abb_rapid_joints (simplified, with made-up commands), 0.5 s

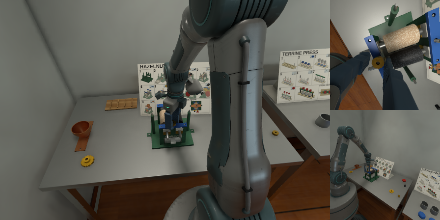R joints -8 18 122 0 39 136, 460 63 155, -1 0 -100, 80 -60 0, 38. Torso joints 192. Base. Camera -80 147 713, 74 -6 -67, -9 -100 -2
MoveAbsJ [-8.5,18.5,122.5,-0.2,39.2,135.7], v10, fine, tool0;
g_MoveTo 37.8;
Set_torso [192.3];
Set_base [0.0,0.0,0.0];

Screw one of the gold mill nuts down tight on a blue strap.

MoveAbsJ [-11.2,18.8,122.0,-0.7,39.2,70.7], v40, fine, tool0;
Set_base [0.0,-0.1,0.0];
